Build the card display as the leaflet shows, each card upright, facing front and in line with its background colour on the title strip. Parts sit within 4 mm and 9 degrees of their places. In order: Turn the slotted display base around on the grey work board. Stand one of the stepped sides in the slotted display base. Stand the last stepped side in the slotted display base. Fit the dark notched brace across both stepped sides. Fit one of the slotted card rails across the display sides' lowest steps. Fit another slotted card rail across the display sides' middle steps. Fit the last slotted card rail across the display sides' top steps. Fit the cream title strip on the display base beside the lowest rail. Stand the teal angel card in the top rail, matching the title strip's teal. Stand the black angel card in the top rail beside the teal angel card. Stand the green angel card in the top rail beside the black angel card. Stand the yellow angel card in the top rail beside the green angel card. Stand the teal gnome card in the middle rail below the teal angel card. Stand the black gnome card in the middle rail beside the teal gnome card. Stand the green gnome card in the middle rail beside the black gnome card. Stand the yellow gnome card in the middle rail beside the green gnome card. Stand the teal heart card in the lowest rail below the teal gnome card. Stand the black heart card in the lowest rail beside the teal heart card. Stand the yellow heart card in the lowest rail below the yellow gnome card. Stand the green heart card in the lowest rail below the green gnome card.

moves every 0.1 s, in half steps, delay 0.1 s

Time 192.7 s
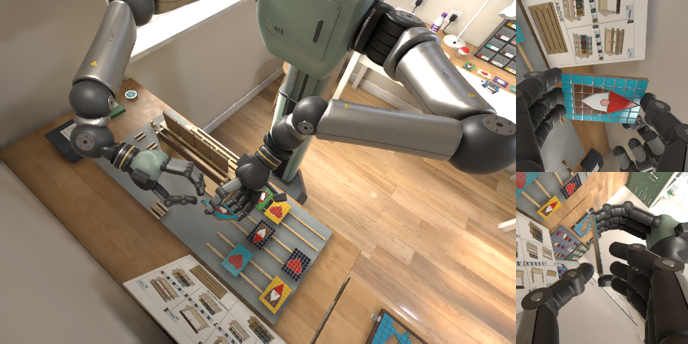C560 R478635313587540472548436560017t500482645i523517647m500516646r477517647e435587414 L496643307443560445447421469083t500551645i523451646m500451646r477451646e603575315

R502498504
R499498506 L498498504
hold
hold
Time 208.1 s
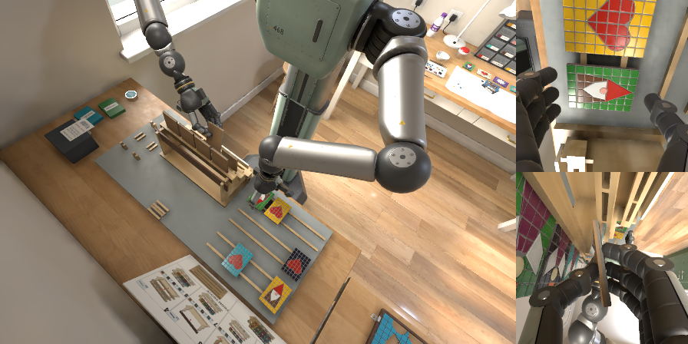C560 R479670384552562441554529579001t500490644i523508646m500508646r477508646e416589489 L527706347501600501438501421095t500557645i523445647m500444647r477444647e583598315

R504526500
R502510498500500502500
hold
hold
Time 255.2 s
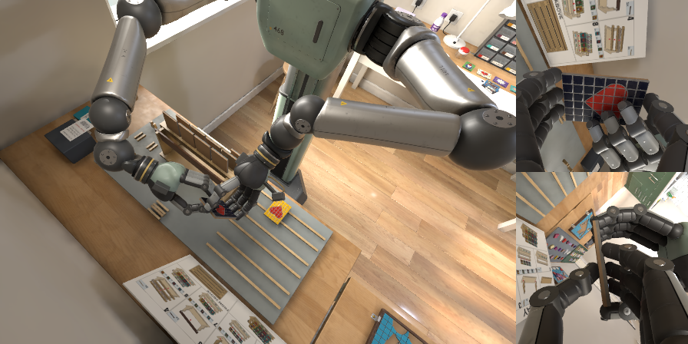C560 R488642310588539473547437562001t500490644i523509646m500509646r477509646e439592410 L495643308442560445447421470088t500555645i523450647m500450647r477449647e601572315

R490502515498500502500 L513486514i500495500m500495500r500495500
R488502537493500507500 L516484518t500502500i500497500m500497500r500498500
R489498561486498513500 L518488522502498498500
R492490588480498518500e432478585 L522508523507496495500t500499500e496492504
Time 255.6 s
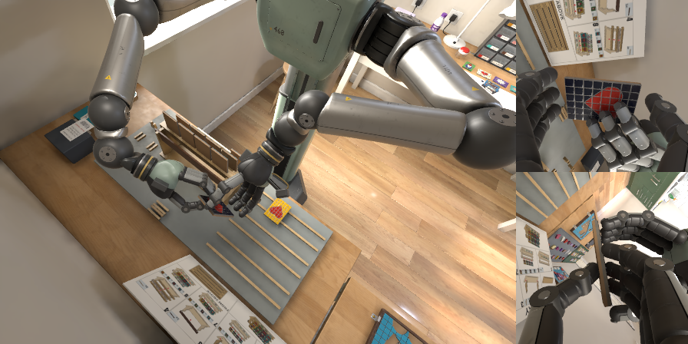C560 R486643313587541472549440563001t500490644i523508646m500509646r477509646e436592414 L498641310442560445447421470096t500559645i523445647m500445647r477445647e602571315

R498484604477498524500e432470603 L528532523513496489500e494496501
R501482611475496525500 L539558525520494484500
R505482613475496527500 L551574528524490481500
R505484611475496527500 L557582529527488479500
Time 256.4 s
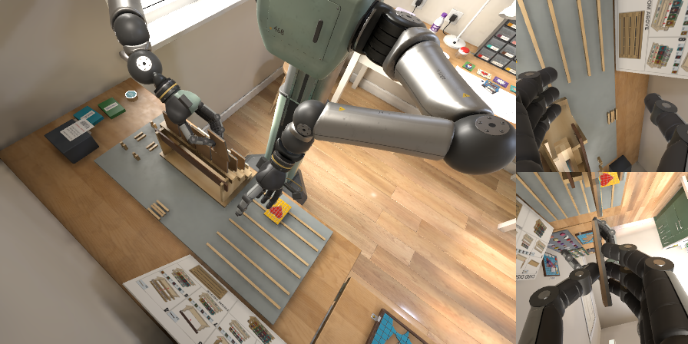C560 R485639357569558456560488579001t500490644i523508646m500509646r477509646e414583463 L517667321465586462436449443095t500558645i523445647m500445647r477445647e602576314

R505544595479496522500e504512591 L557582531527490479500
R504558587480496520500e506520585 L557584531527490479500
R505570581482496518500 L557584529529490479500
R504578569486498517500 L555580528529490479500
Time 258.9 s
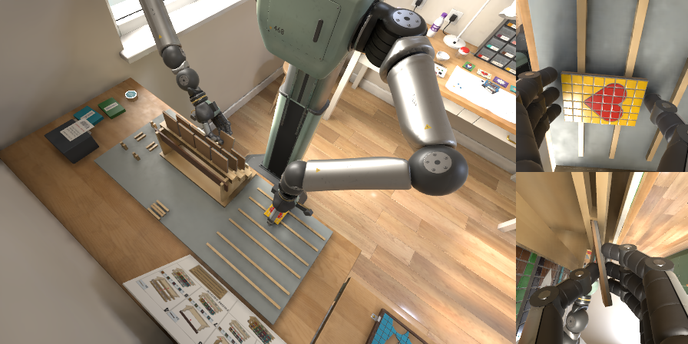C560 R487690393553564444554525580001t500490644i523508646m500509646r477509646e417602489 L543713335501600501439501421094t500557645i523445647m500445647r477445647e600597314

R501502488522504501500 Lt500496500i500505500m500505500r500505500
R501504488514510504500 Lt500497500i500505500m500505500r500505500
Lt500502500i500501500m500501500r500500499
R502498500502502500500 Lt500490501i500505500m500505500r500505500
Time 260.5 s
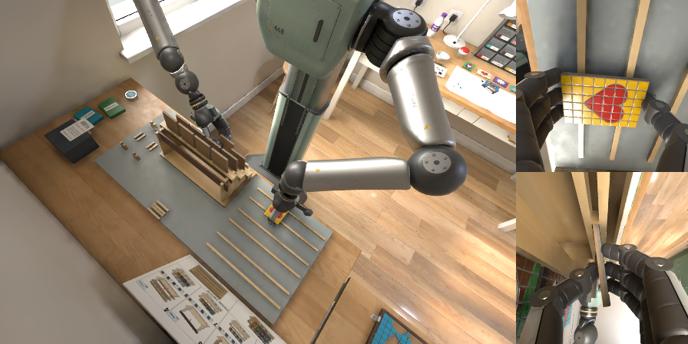C560 R487691390551571452557514581001t500490644i523508646m500509646r477509646e416601481 L543713335501600501439501421083t500552645i523452647m500451647r477451646e600597315

R499508494494524501500t500501500i500499500m500499500r500499500 L494474497498502502500
R498508496494524501500t500499500i500501500m500501500r500501500 L485452492491504507500
R500504496492522501500 L474434485485504510500
R502502496492520501500t500500499i500501500m500501500r500502500 L461424475480506516500e502454496
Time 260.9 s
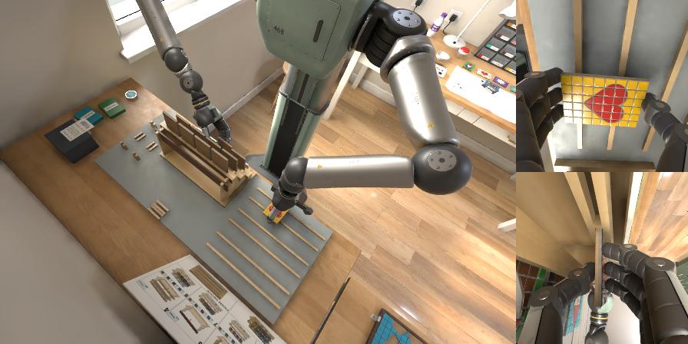C560 R486692389544570443567517572004t500487645i523509646m500509646r477509646e417603484 L541707334498600498437498422083t500552645i523452647m500451647r477451646e601594314

R502502496494518501500t500502499i500499500m500499500r500499500 L449418470476510519500
R502498498492514503500t500499499i500503500m500503500r500503500 L443416467473510521500
R500494502491510505500t500496499i500506500m500507500r500506500e503504508 L443418467473510521500
R495488507496506504500t500494500i500508500m500508500r500507500 L443418467471510521500
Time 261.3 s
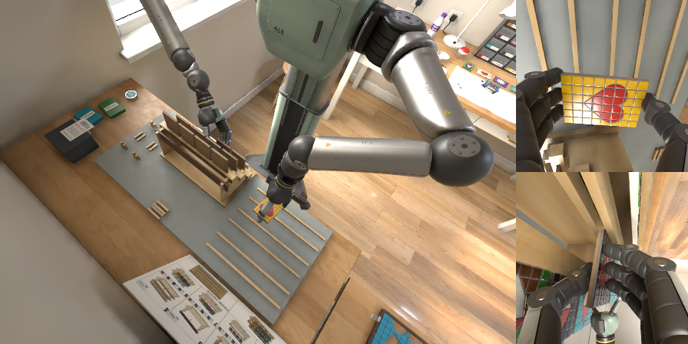C560 R486692388535567434575522562007t500486645i523510646m500511647r477511646e418607487 L530690327484597482435476428083t500552645i523452647m500451647r477451646e601585314

R491478511t500495500i500505500m500505500r500504500 L443416467471508521500
R484462514t500498500i500502500m500501500 L445418470473508521500
R480444514 L443416469471510521500
R485424506500500496500 L443418467471510521500e498470504
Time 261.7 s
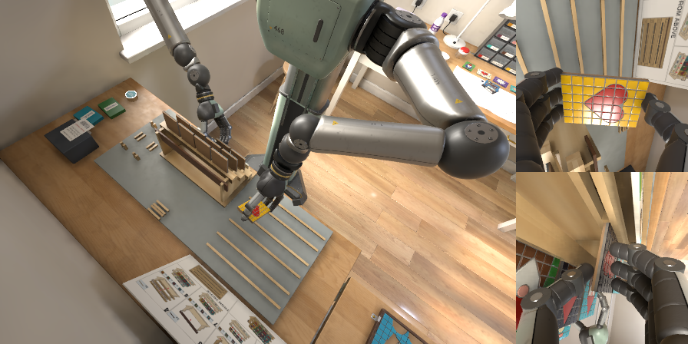C560 R483688390532566432577524559018t500482644i523517646m500517647r477517646e418603492 L517672319467587464436452440083t500552645i523452647m500451647r477451646e601578314

R491412493503500494500 L443418467471510521500
R495406473507498491500 L445418468473510521500
R499410454510496487500e484460460 L449424468475508521500
R499418436512496481500e479458435 L459438469478506518500
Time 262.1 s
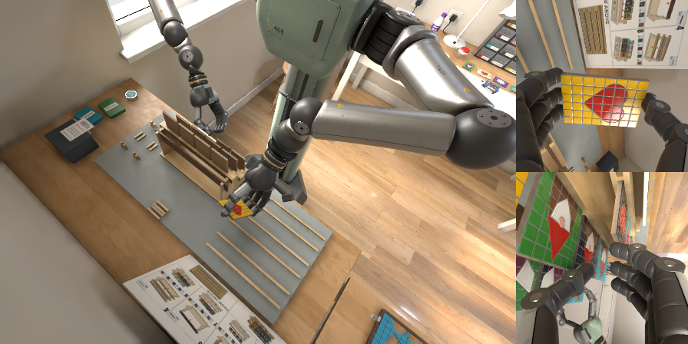C560 R480669388535566433578519560017t500482644i523517646m500517646r477517646e418595497 L504653312452572450441431458083t500552645i523452647m500451647r477451646e601573315

R497428421515494478500 L470454478483506512500
R498438413517494476500 L485474490491504507500
R498448409517494474500
R497458401517494472500 L502498504500500502500
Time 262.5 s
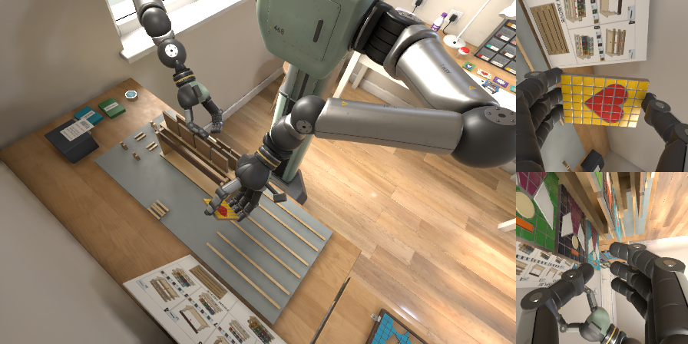C560 R480653372548566442577500564017t500482644i523517646m500517646r477517646e414587480 L496643307443561444446421469083t500552645i523452647m500451647r477451646e602571315

R498466397518494470500
R498470395518494470500
R496472395520494470500e522496382
R496472395520494470500
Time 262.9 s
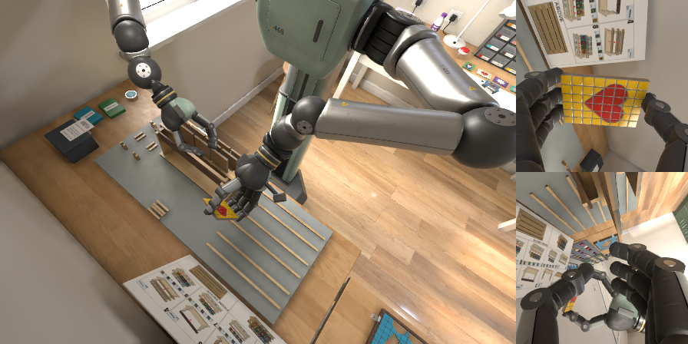C560 R479645350565560454571474566017t500482644i523517646m500517646r477517646e415586457 L496643307443560444447421469083t500552645i523452647m500451647r477451646e602572315

R498474397517494472500
R498474399517494472500
R495474401517494472500
R497478419515496476500
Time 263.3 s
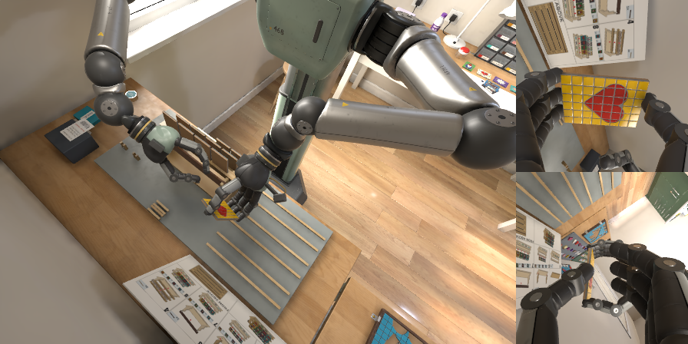C560 R478639327580549466558449564017t500482644i523517646m500517646r477517646e424586431 L496643307443560444447421469083t500552645i523452647m500451647r477451646e602572315

R499484441510498483500
R497490470505500491500
hold
hold
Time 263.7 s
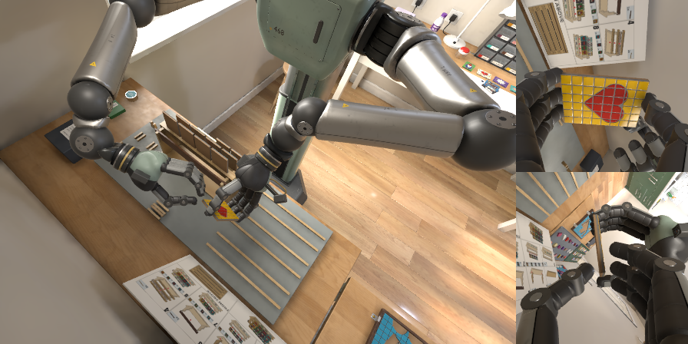C560 R478636313587540473548436560017t500482644i523517646m500517646r477517646e436587413 L496643306443560444447421469083t500552645i523452647m500451647r477451646e602572315

hold
hold
hold
hold
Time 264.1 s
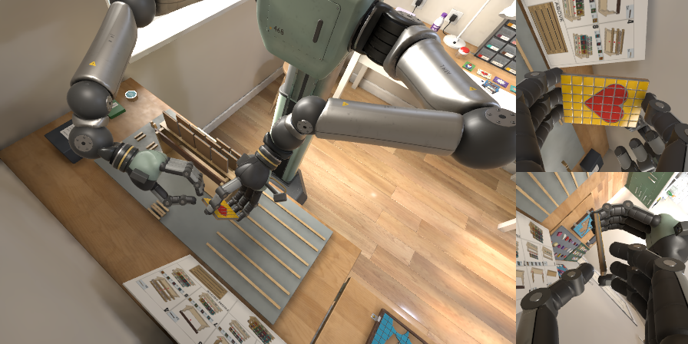C560 R478635313587540472548436560017t500482644i523517646m500517646r477517646e436587413 L496643307443560444447421469083t500552645i523452647m500451647r477451646e602572315

R502498504
hold
hold
hold
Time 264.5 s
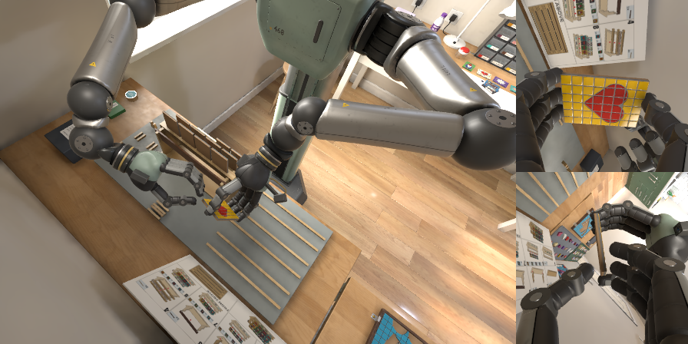C560 R478636313587540472548436560017t500482644i523517646m500517646r477517646e436587413 L496643307443560444447421469083t500552645i523452647m500451647r477451646e602572315

hold
R512504501
R525510497i500499500m500499500r500499500
R539516492t500501500
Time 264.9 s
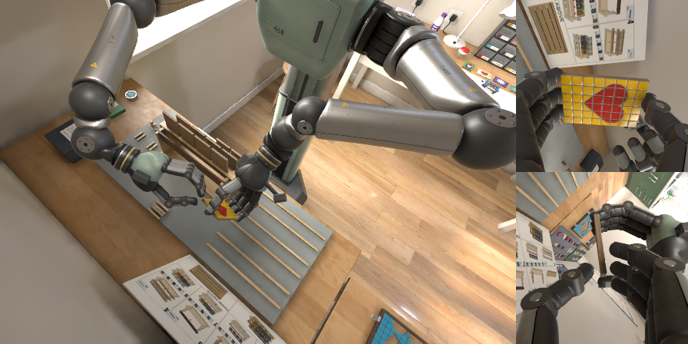C560 R479636313587540473548436560017t500482644i523517646m500517646r477517646e436588413 L496643307443560444447421469083t500552645i523452647m500451647r477451646e602572315

R548520489500500502500t500508498i500496499m500495499r500496499
R539518490t500502500i500498500m500499500r500498500
R529512495t500504499i500498499m500498499r500498499
R514506500t500510496i500494498m500494498r500494498
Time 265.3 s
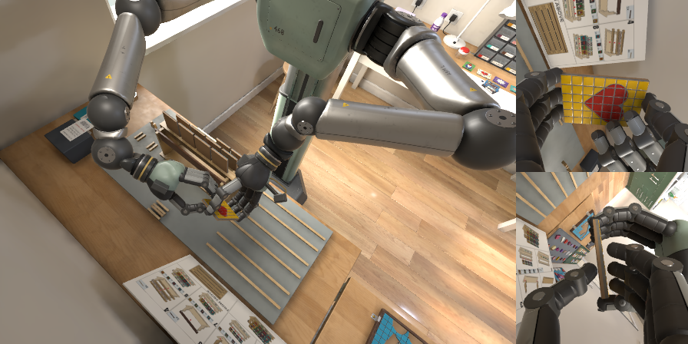C560 R488641310587541473549437560011t500485644i523514646m500514646r477514646e439591410 L496643307443560444447421469083t500552645i523452647m500451647r477451646e602572315

R508502503t500500502i500499501m500498501r500499501
Rt500496502i500498501m500498501r500498501
Ri500498501m500503501r500498501
Ri500496500r500496500
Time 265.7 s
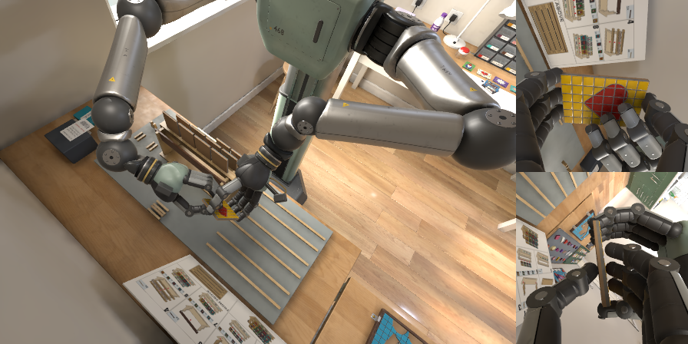C560 R489641309587541473549437560009t500485645i523512646m500512646r477511646e440592410 L496643307443560444447421469083t500552645i523452647m500451647r477451646e602572315

Ri500496500r500496500 Lt500475498i500513500m500513500r500514500
Ri500496500r500496500 L499498506t500492500i500505500m500505500r500505500
R497500506i500495500r500495500 L497498508t500501500i500499500m500499500r500499500
Rt500504498i500498499m500498499r500498499
Rt500515494i500494497m500493498r500493497 Li500499500m500499500r500499500
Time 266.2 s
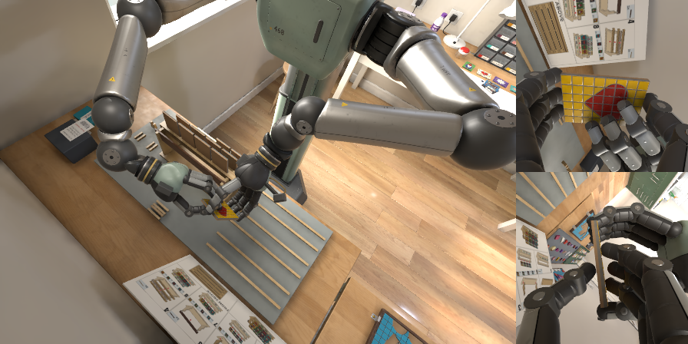C560 R489641309587541473549437560013t500484645i523507647m500514646r477508647e440592410 L496643307443560444447421469086t500554645i523450646m500450647r477450646e601572315

Rt500524488i500489494m500488495r500489494 Lt500501500i500499500m500499500r500499500
R499498506t500525487i500487494m500487495r500486493 L504496504t500502500i500497500m500497500r500497500
R495500509i500485493r500484493 L509492509t500506500i500494500m500494500r500494500
R490502515498500502500 L518486514t500505500i500495500m500495500r500495500
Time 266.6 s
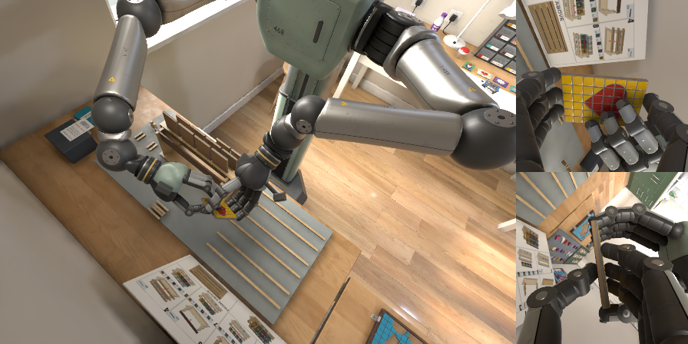C560 R489642310587541473549437560002t500489643i523507646m500508644r477507646e439592410 L496643307443560444447421469090t500555645i523448647m500448647r477448646e601571315

R482502534495500506500 L540480519t500502500i500497500m500498500r500498500
R475500556491498509500 L564476521
R473496577486498513500 L582478520t500499500
R475494596482498516500 L593482515e604508524
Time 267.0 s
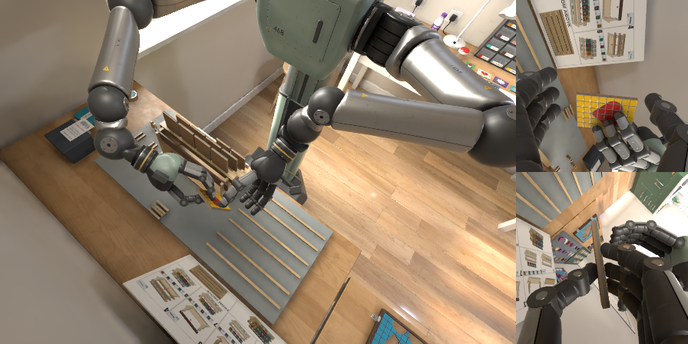C560 R484643318585544471552442563002t500489643i523507646m500508644r477507646e433591417 L507639311443560444447421469096t500558645i523444647m500445647r477445646e609570316

R474492606480496518500 L579486511e594512527
R474490606480496520500 L555490508e570516524
R472492603482496520500 L528496503e537510514
R472494603482496520500e468474605
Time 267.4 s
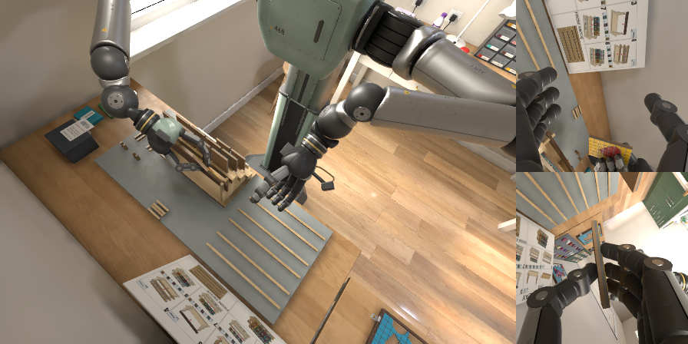C560 R479641340578551465558461571002t500489643i523507646m500508644r477507646e420588441 L522637312442560444447421469095t500558645i523444647m500445647r477445646e630573322

R472494603482496518500e480474606
R474494604482496518500
R476500606482496520500 L502498504
R478508604480496520500
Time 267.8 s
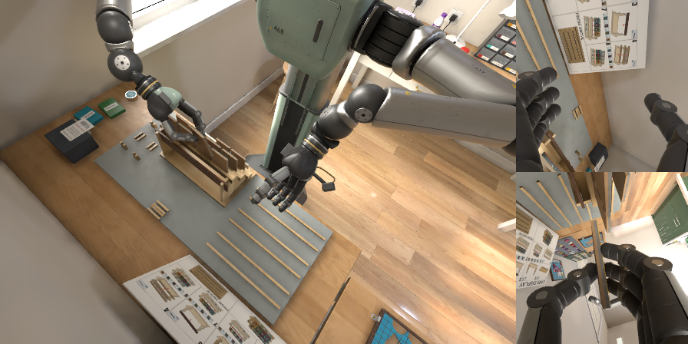C560 R472641362571557459561480577002t500489643i523507646m500508644r477507646e414583466 L522637312443560444447421469095t500558645i523444647m500445647r477445646e631573322

R478520600482496518500
R477534596484496518500
R477544592484496518500
R480548588482496516500
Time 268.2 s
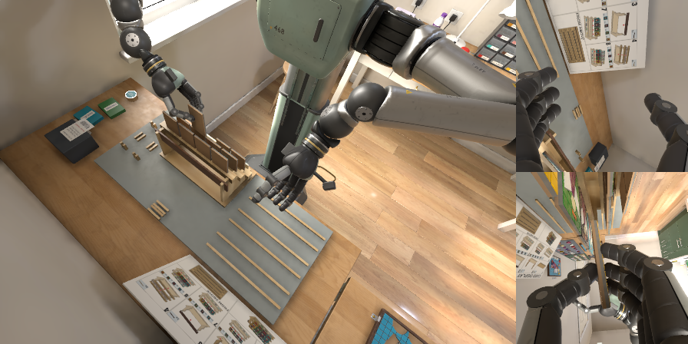C560 R467647384563561452561500580002t500489643i523507646m500508644r477507647e416584491 L522637313443560444447421469095t500558645i523444647m500445647r477445646e631573322

R480554584484496514500
R483562579486498515500
R486572571486498515500
R487578561488498513500
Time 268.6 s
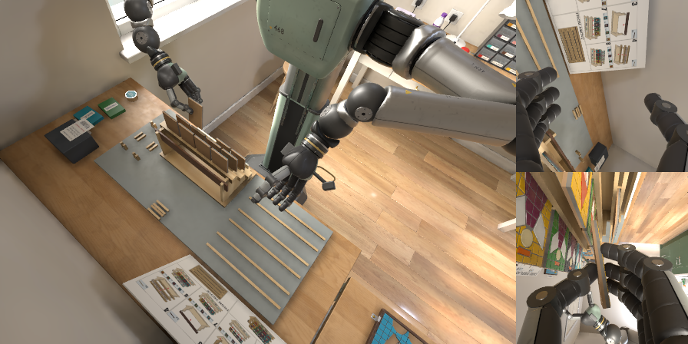C560 R462660401557561445558517580002t500489643i523507646m500508644r477507647e424588511 L522637313443560444447421469095t500558645i523444647m500445647r477445646e631573322

R486586555491498511500
R488588549491498509500
R492576535493500507500
R495566524495500506500
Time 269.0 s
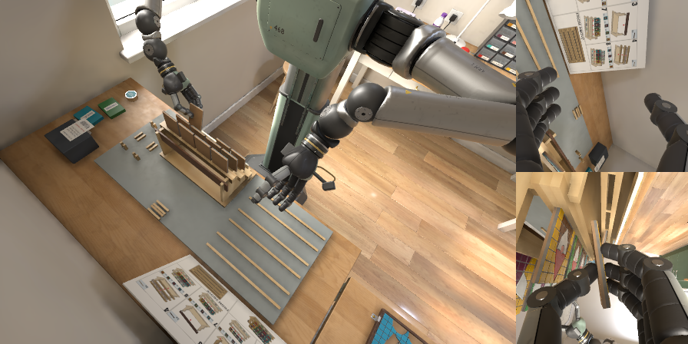C560 R459679413553561442555527579002t500489643i523507646m500508644r477507647e427590518 L522637312443560444447421469095t500558645i523444647m500445647r477445646e631573322

R499544512498500504500t500522489i500484493r500484492
R502524502
hold
R502500500
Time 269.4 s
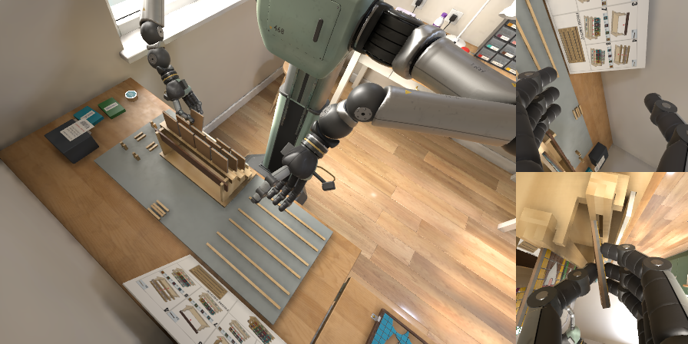C560 R458688414552561441555530578002t500488644i523507646m500508644r477507646e426592515 L522637312443560444447421469095t500558645i523444647m500445647r477445646e631573322

hold
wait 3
R502498498 L504498498
hold
hold
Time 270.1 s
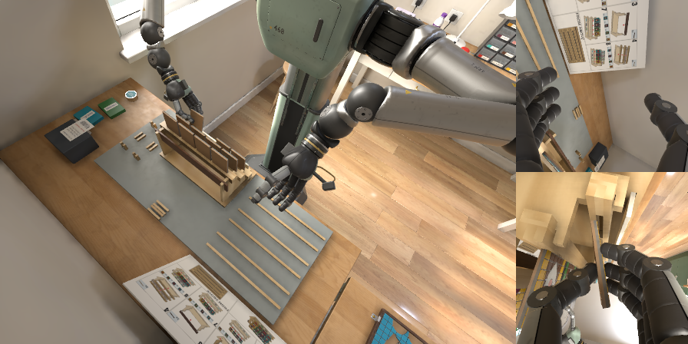C560 R458688414552562441555530578002t500488644i523507646m500508645r477507646e426592515 L522637312443560444447421469095t500558645i523444647m500445647r477445646e631573322

hold
R504500502500498500500
R506504505502498500500
R506506505502498500500
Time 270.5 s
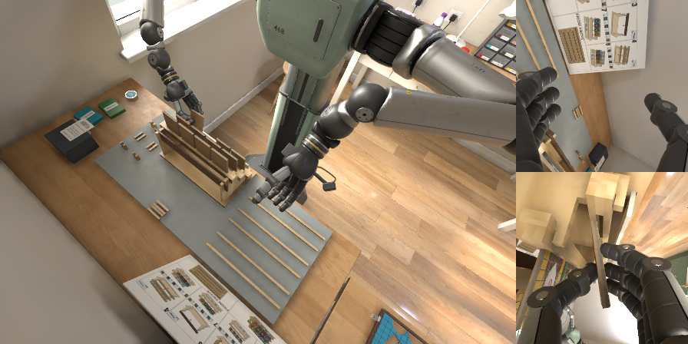C560 R459688414552562441554529579002t500488644i523507646m500508645r477507646e426592515 L522637312443560444447421469095t500558645i523444647m500445647r477445646e631573322

R504508502
R503506506
R501502510502498500500
R500498502514498498500
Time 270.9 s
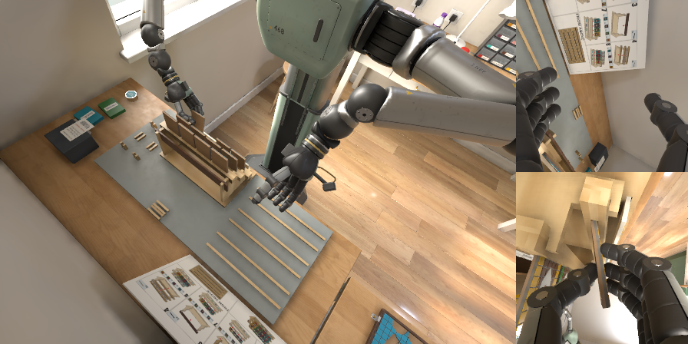C560 R459690415553562442553529580002t500488644i523507646m500508645r477507646e425593514 L522637312443560444447421469095t500558645i523444647m500445647r477445646e631573322

R499498492525498497500
R499502488520504500500
R501504488514510504500
R503500494
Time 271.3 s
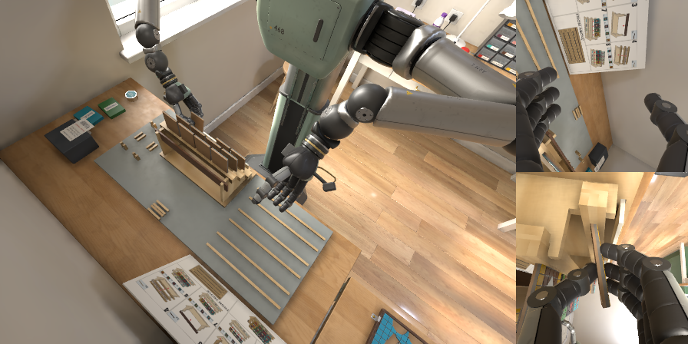C560 R459691413552569450555517582002t500488644i523507646m500508645r477507646e423593510 L522637312443560444447421469095t500558645i523444647m500445647r477445646e631573322

hold
hold
R502498500
R502500498500502500500t500517492i500488494m500493497r500488494 Lt500498500i500502500m500502500r500502500
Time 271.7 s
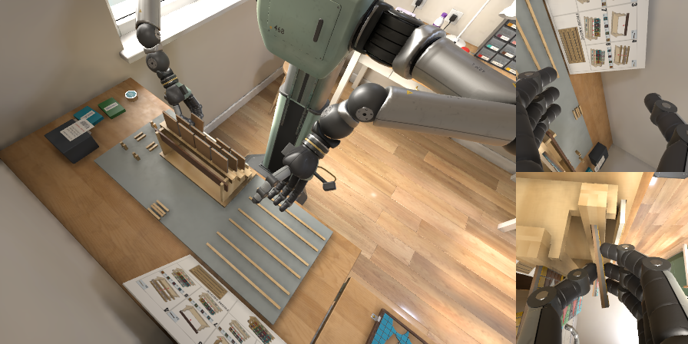C560 R459691413551570451556516581002t500488644i523507646m500507645r477507646e423593509 L522637312443560444447421469095t500558645i523444647m500445647r477445646e631573322

R500504496496514500500t500506498i500496498m500498499r500496498 L494498503506500501500t500495500i500505500m500505500r500506500
R499508494494524501500t500499500i500501500m500501500r500501500 L483494506512498501500t500491500i500509500m500508500r500509500
R498506496494524501500 L469490510520496502500t500489500i500511500m500510500r500511500
R498502496494522501500t500500499i500501500m500501500r500501500 L456488515528494503500t500491500i500511500m500511500r500511500
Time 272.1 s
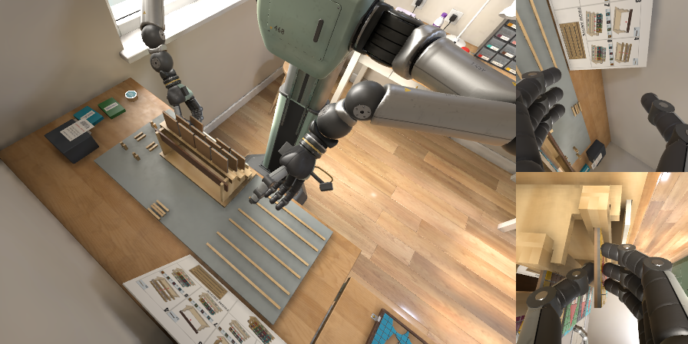C560 R458692411545569443565518574005t500486645i523508647m500508645r477508647e424593511 L520636313443563448448423463084t500552645i523450647m500450647r477451646e629571322

R499500494496520502500t500500499m500501500r500501500 L450488516532494504500t500493500i500511500m500512500r500511500
R498500496496518502500m500501500 L448486516534494504500t500494500i500511500m500512500r500512500
R500496498494516503500t500497499i500504500m500504500r500504500 L446486516536492504500t500494500i500512500m500512500r500512500
R500492504493512505500 L446486516536492504500t500493500i500512500m500512500r500512500
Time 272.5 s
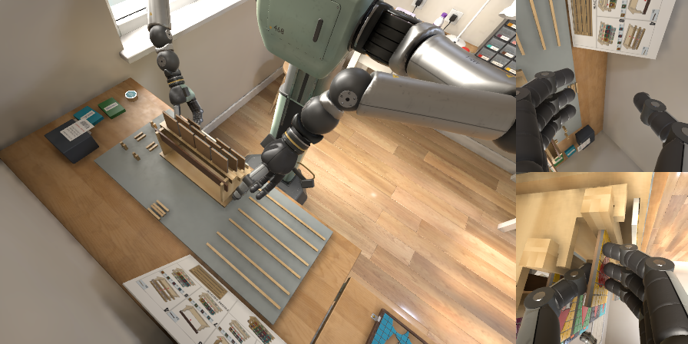C560 R457692410535567435575521563007t500485644i523510647m500510645r477510647e425593514 L508634317443573462452433443062t500544645i523464647m500464647r477465646e619566319

R495488507496506504500t500497499i500503499 L446486516536494506500t500491500i500512500m500512500r500512500e462488496
R493482511t500499500 L448486516536494506500t500489500i500512500m500512500r500512500
R484470516502500502500t500499501i500504500m500502501r500504500 L448486514536494504500t500488500i500511500m500511500r500510500
R475464521506498505500t500498501i500506500m500505501r500506500 L446486514536494504500t500488500i500505500m500505500r500505500
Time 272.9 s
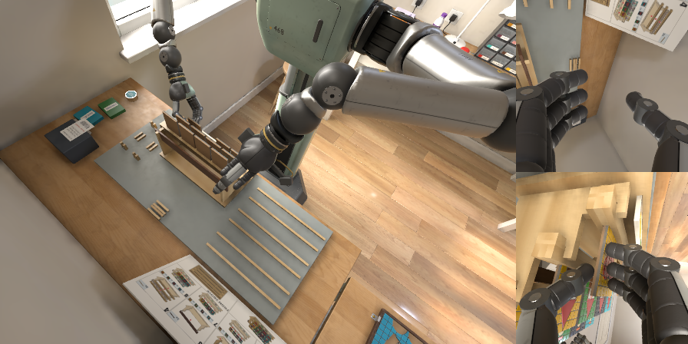C560 R456689412531566432577524559013t500482643i523513646m500513645r477513647e428592518 L495631320443579480458450424039t500535645i523478647m500478647r477478647e610563318

R471474521513494508500t500494501i500508500m500508501r500509500 L446488516536494506500t500488500i500504500m500504500r500504500
R470486517519492512500t500491501i500510500m500511501r500510500 L448488516536494506500t500494500i500501500m500501500r500501500
R468500514524492517500t500488501i500511501m500512501r500511500 L448488514536492504500t500494498i500506499m500505499r500505499
R468512514530490520500t500488501i500512501m500512501r500512500 L446488514536492504500t500499500i500501500m500501500r500501500
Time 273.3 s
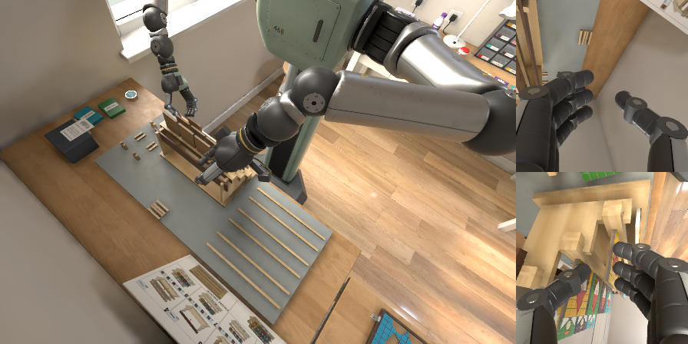C560 R448685416528576441573523565028t500476645i523522646m500522646r477523647e431589523 L483629324441580499463471411023t500524645i523482647m500483647r477483647e601565316

R470522515532490520500t500487500i500512500m500512500r500512500 L446488514536494506500t500496500
R470530513532490520500t500487500i500512500m500512500r500512500 L448488514536494506500e460514497
R470534515530490520500m500509500 L450488514536494504500t500498500i500501500m500501500r500501500
R470536515530490520500m500506500 L450490516536492504500t500489496i500506498m500506498r500505498
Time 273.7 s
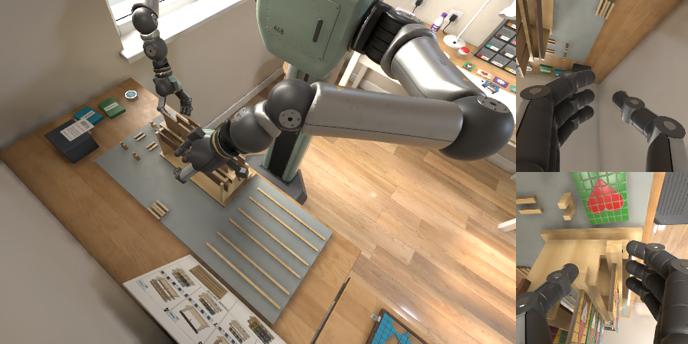C560 R441691420520590462565517574056t500463645i523536647m500536647r477536647e426590515 L470626328438577517469496405019t500520645i523484647m500484647r477484646e592568315

R472538515532490520500e465508421 L448490516536492506500t500499500i500499500m500499500r500499500
R472538513532490520500 L448488516534494506500t500500501i500498501
R473536511530490520500i500501500r500501500 L448488514534494506500i500497501
R476536513528490517500 L448490516536492506500
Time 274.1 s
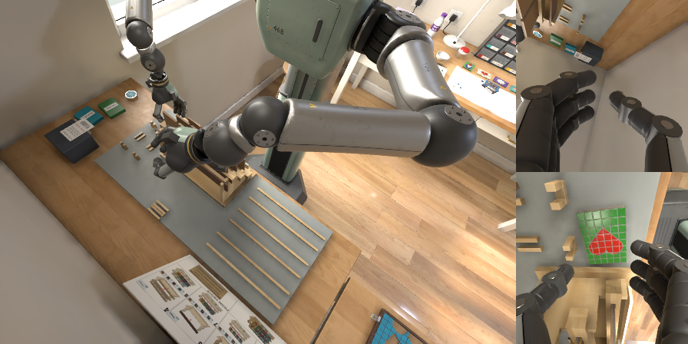C560 R434700423509599485557507582063t500459645i523539647m500540647r477539647e419592500 L458624331435568533473520406015t500518644i523484647m500484646r477484646e583573315

R483526510520492514500 L448488516536492506500
R489514507513496510500 L450488516536492504500
L452488517534494504500
R502500502502500502500 L456492515530494505500
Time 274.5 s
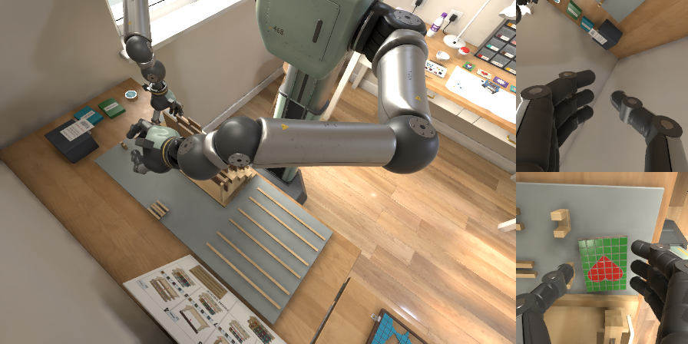C560 R430705425501600499553500585064t500459645i523540647m500540647r477540647e416595488 L445622335431555546478545413018t500519645i523484647m500483646r477484646e574581316

L468492512524494505500
L481494508516496502500
L494494503508498503500
hold
